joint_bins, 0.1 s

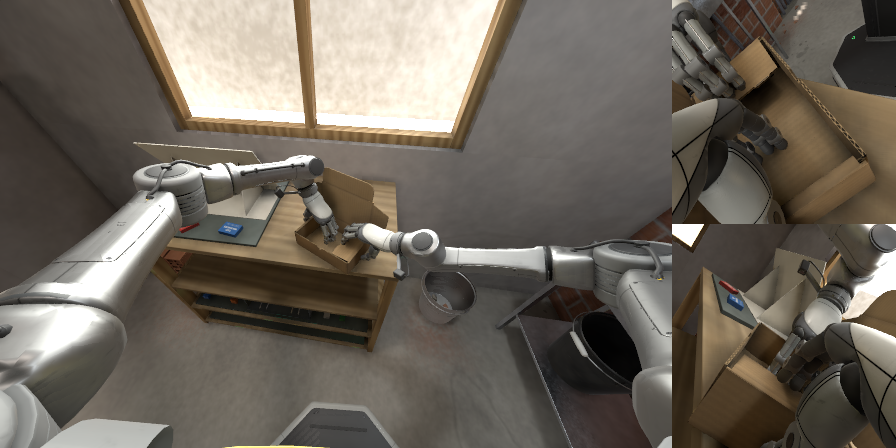R joints 56 53 -89 101 -44 -8 114, 590 -30 831, 26 39 -88, 48 74 47, 62, tips 12 13 135, 24 91 135, 7 91 135, -11 91 131. L joints 75 33 -79 67 113 -72 -84, 684 106 807, 10 14 -98, 56 81 17, 93, tips 10 2 134, 25 -104 136, 6 -109 134, -11 -102 131. Torso joints 694. Base. Head 3 45. Camera 136 4 1395, 71 4 -71, 6 -100 0

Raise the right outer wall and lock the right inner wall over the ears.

150 125 103 129 136 125 137 153 128 128 128 128 128 128 128 128 128 128 128 128 128 128 128 128 128 128 128 228 128 128 128 128 128 128 128 128 128 128 128 128 128 128 128 128 128 128
